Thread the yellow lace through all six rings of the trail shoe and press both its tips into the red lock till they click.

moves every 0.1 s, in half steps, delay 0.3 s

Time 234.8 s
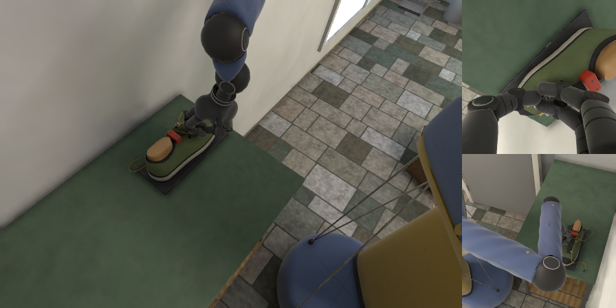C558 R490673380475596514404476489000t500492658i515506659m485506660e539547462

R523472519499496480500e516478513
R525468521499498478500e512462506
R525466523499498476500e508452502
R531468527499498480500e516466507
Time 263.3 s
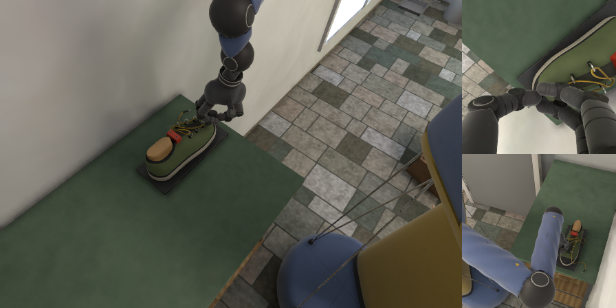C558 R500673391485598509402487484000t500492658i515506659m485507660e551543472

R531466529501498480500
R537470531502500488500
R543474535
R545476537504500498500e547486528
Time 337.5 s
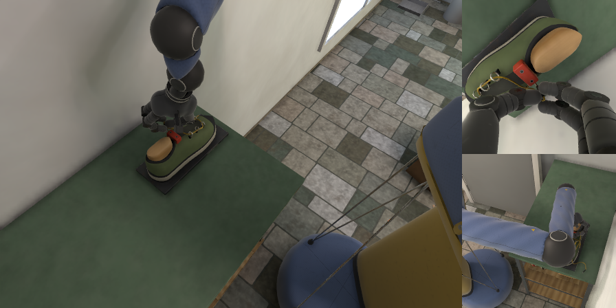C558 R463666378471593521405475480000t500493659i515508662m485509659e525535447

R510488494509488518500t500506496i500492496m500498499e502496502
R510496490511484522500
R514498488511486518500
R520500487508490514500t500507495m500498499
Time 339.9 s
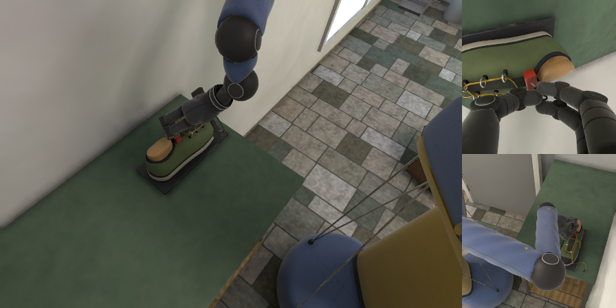C558 R469663371434575505441452435000t500494659i515506661m485506657e541540464

R504496502489470524500
R502496502487468526500
R502498502487468526500
R502496504489472524500
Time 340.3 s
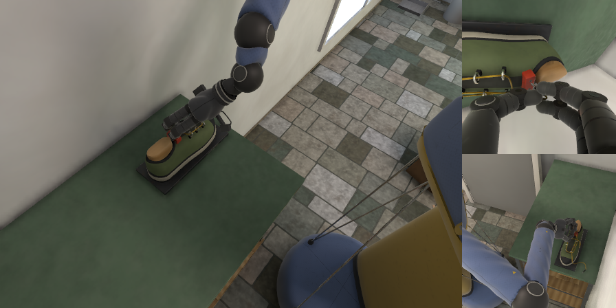C558 R469662371428568487462445426000t500494659i515505661m485507659e561548478

Re541528517
hold
R502498496498498502500
hold
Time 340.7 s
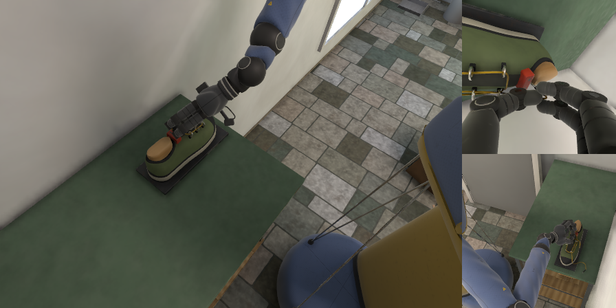C558 R469662371423554467488436424000t500494659i515505661m485508659e575556486

hold
R502496500500500502500
hold
hold
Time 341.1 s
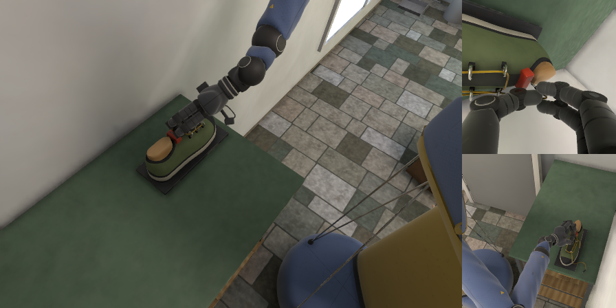C558 R469662371423552464491434425000t500494659i515505661m485508659e577558487

R502496502504500498500
R502494508506500494500e510492504
R502492514508500492500e518490509
R501492516510500490500e518492509
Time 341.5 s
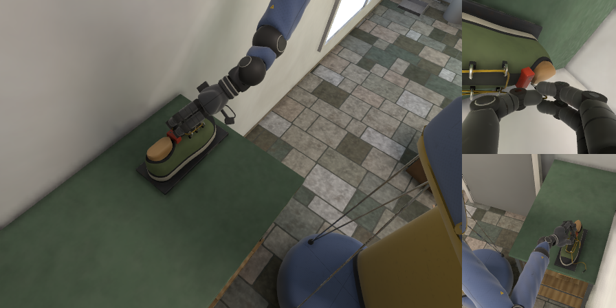C558 R469662371422552464491434425000t500494659i515505661m485508659e578558487

R501490516510500490500
R501490518510500488500
R501490520510500488500
R499488524510502486500
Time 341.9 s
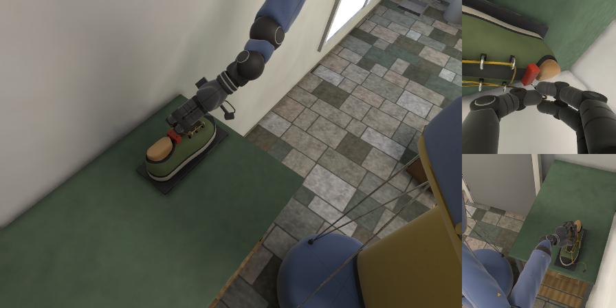C558 R469661374425558467488439422000t500494659i515505661m485508659e580556488

R499486528509502484500
R501484530509500482500
R501484534509500480500
R501482536511500478500
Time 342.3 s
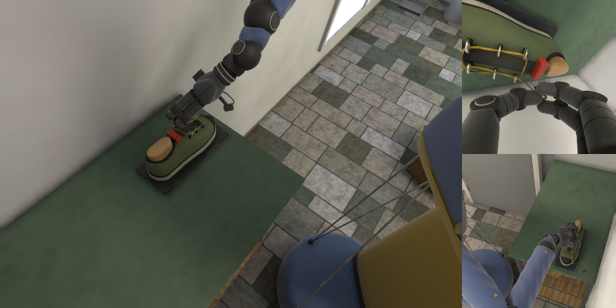C558 R469660379430566472483446418000t500494659i515506661m485508659e581552489

R501482538511500476500e484462493
R503480542511500472500e482460491
R509482544513500468500e474462487
R519486547515502466500e470464485
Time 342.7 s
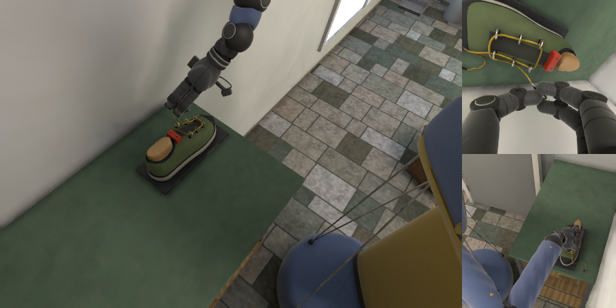C558 R470657388440576476476454415000t500494659i515506661m485508659e582546489

R527488547515504466500e469464483
R533490545513506466500e467466481
R539494545513508466500
R541496543513508466500
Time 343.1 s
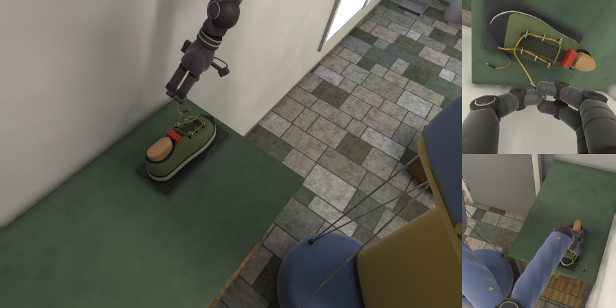C558 R472655398457589483467467412000t500494659i515506661m485508659e578538487

R545498535513512468500
R551502524511516472500
R558508506507518476500e478490487
R562512490505518480500e484494491
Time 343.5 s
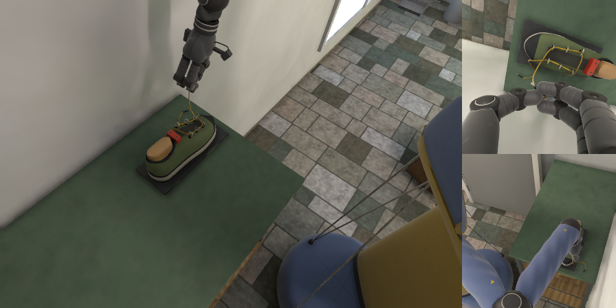C558 R480654409479597492457483411000t500494659i515506661m485508659e573532484

R559516476504520486500e480502489
R553522466502522488500
R545528457502524492500
R543536455500524496500
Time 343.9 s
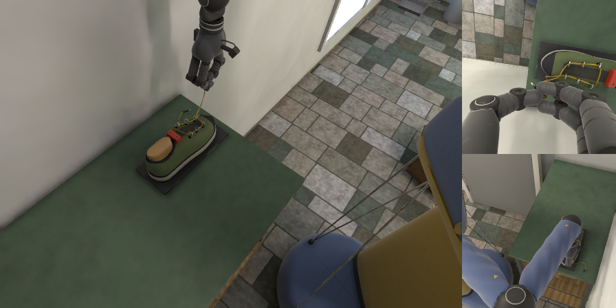C558 R492656412495600498444495417000t500494659i515506661m485508659e570530482

R541540459500522500500
R543542459500522500500
R539544457498520500500e480524489
R535548457498518500500e478526489
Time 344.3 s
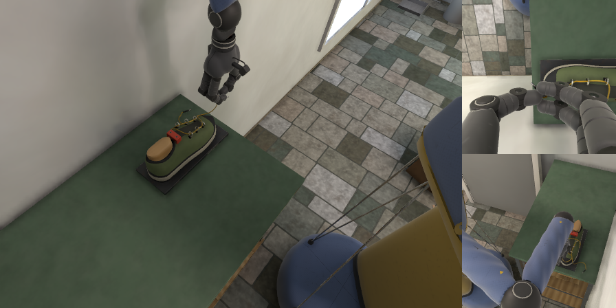C558 R503662404500600500430500429000t500494659i515506661m485508659e564532480

R531550457500518500500e482552493
R527550455500516500500
R523550459498514500500
R519548461498514500500
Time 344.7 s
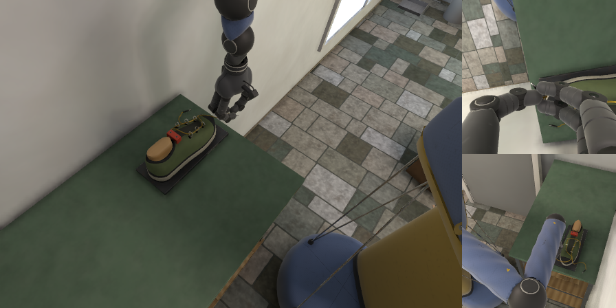C558 R511673395500600500420500441000t500494659i515506661m485508659e559538477

R521550463500510500500
R521548467
R517544473500502502500
R515538476
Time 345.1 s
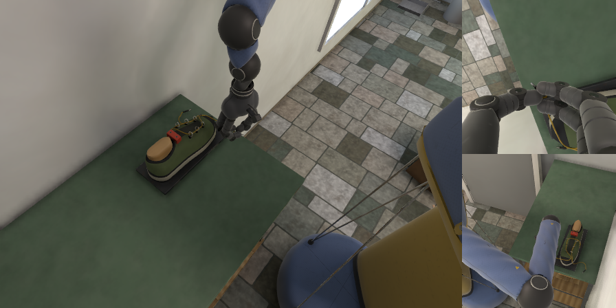C558 R516685386500600500413500450000t500494659i515506661m485508659e552548473

R517530477
R517522479
R515516480
R511510484
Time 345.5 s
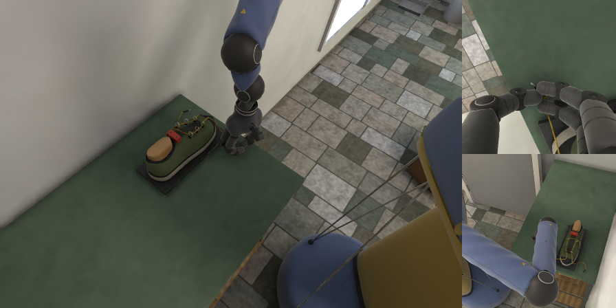C558 R519695380500600501412500453000t500494659i515506661m485508659e547555468

R508504490498500500500
Re504496502
hold
hold
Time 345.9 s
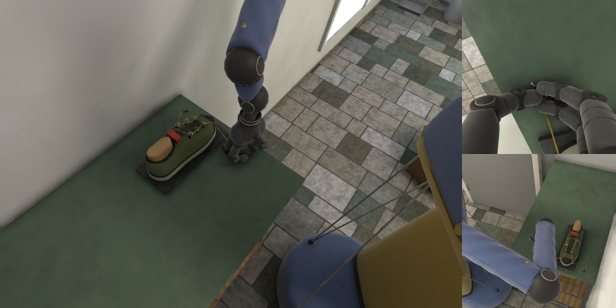C558 R522700376500600501412500453000t500494659i515506661m485508659e544559466

hold
Rt500505497i500494497m500499499
hold
Rt500503497i500496497m500500499
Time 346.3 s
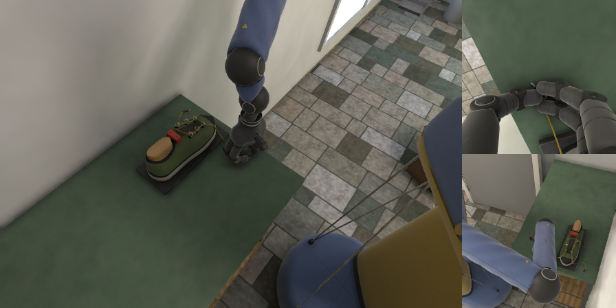C558 R522700376500600500412500452000t500494659i515506661m485508659e544558466

Rt500497498i500502498m500504500
Rt500491500i500508499m500507501
Rt500489501i500510500m500508502
Rt500490501i500510501m500507502
Rt500496500i500505500m500506502
hold
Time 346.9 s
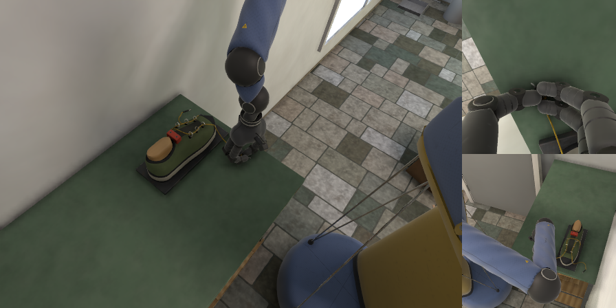C558 R522700376500600500412500453000t500491658i515507659m485510658e544558466

Rm500504502
R500494498m500504501
R500490498
R502486498502496500500m500502501
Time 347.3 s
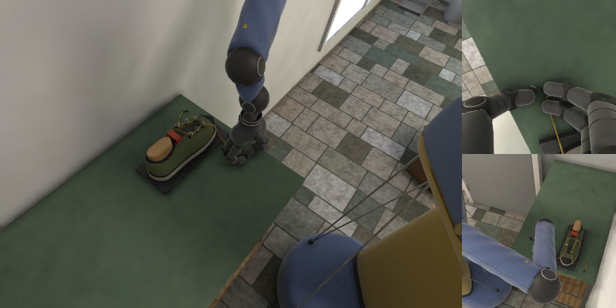C558 R522700376500600500412500453011t500482659i515516660m485516660e544558466

R502482498502492500500m500498500
R500480496500488500500
R498480496500482500500m500497499
R498486498500484500500
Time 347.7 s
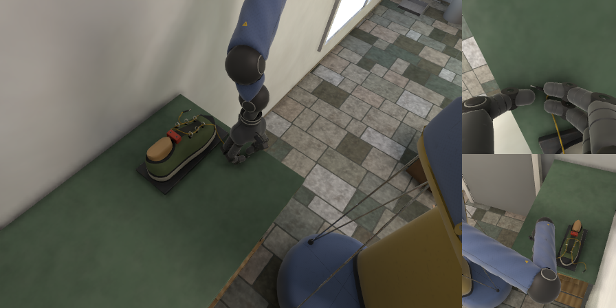C558 R522698376500600500413500452013t500482659i515516660m485519661e544557466

R500492498500492500500
hold
hold
hold
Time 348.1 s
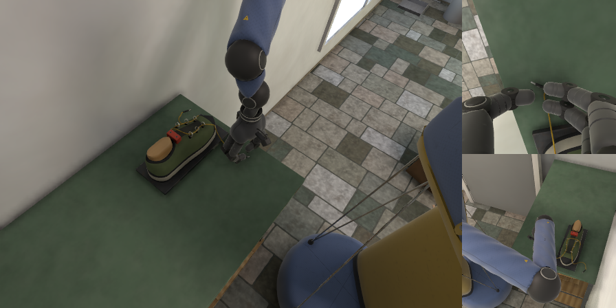C558 R521695376500600500418500442012t500482659i515516660m485517660e544555466

hold
R502498498
hold
R500498500
hold
R502498498
hold
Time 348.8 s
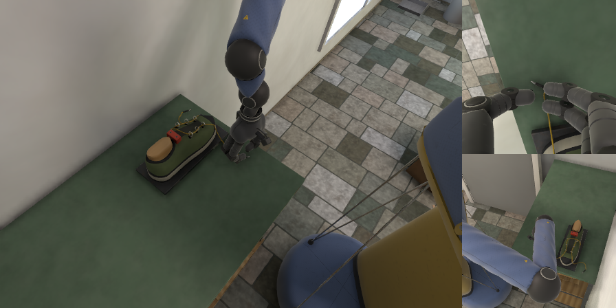C558 R521695376500600500419500441011t500482659i515516660m485516660e544555466

R502498496500498500500
R500500494500486500500
R498504492500472500500
R498506492500466500500
R500506494500468502500e496500494
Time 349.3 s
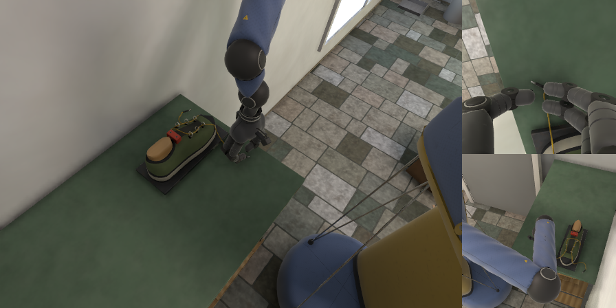C558 R521695376500600500420500440011t500482659i515516660m485516660e544555466

R502508496500472502500
R502508496500476500500
R500510498500486500500
R502512498
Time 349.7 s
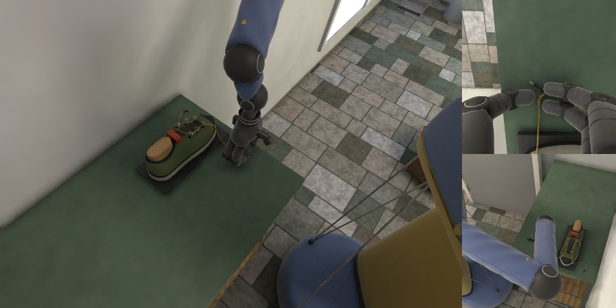C558 R521697375500600500437500423011t500482659i515516660m485516660e542555465

R502512498
R502510498
R502506498
Rt500503501i500496501m500496501
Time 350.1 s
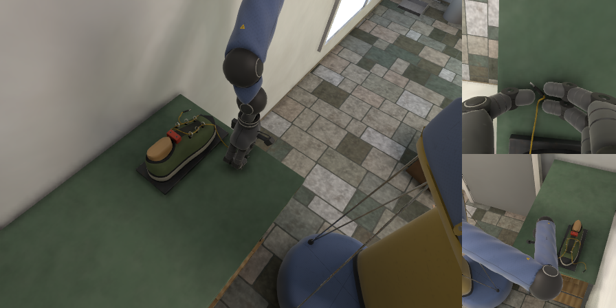C558 R521700375500600499444500417011t500482659i515516660m485516660e542557464

Rt500504501
Ri500496501m500496501
R502506500502500500500t500503500i500495500m500495500
Rt500503500i500495500
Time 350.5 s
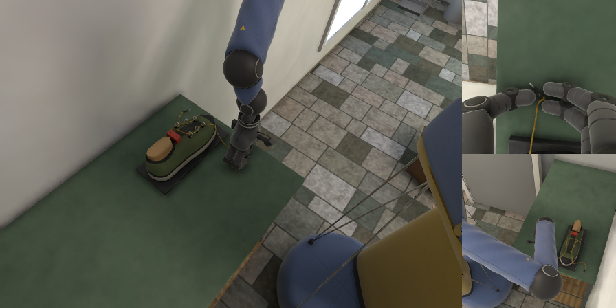C558 R521700375500600499444499417008t500484658i515515660m485515660e542557464

Rt500503501m500496501
Rt500503501i500496501m500496501
Rt500503501i500496501m500496501
Rt500503501i500496501m500496501
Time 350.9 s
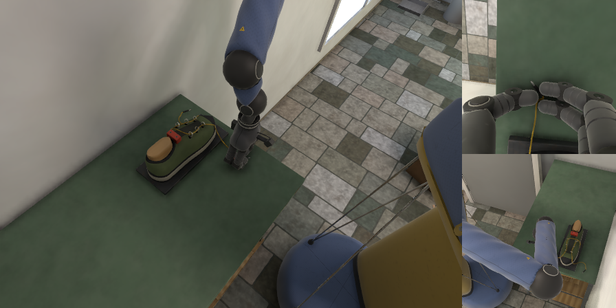C558 R520700374500600500444500417000t500488657i515509659m485509659e541557464

Rt500499501i500501501m500499501
Rt500501500i500499500m500499500
Rt500502499i500498499m500499499
hold
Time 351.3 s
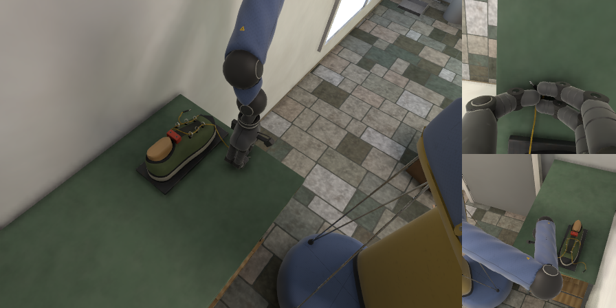C558 R520700375500600500444500417000t500490658i515507660m485505660e541557464

hold
hold
hold
hold
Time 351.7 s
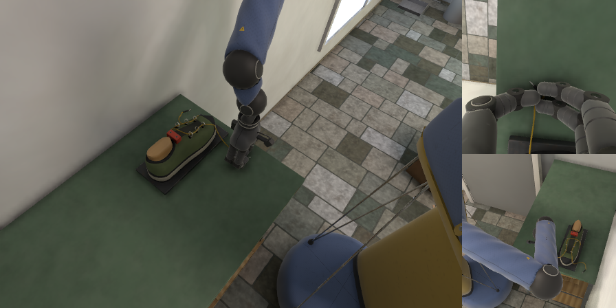C558 R520700375500600500444500417000t500490658i515507659m485505659e541557464

R502492498
R502478500
R500464500502504502500
R498452500502508504500e508472504
R488448504504514508500e506464508
R476448511506520510500e504466506
